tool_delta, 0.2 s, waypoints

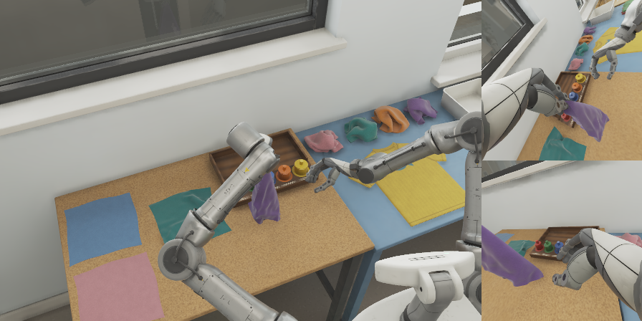R 233 1171 983, -65 71 -27, -38 0 93, 34, tips 14 26 134, 25 75 136, 7 76 135, -11 77 132. L 50 1006 921, 0 100 0, -34 0 -94, 0, tips 19 -51 133, 27 -58 137, 5 -43 131, -11 -51 131. Base. Camera 1338, -1 73 68, 100 2 0

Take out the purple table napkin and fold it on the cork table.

R499500500500500500500t500499499i500501500m500499500r500499500 L503501500500500518500t503470482i492526488m500502498r500500500 B500500500
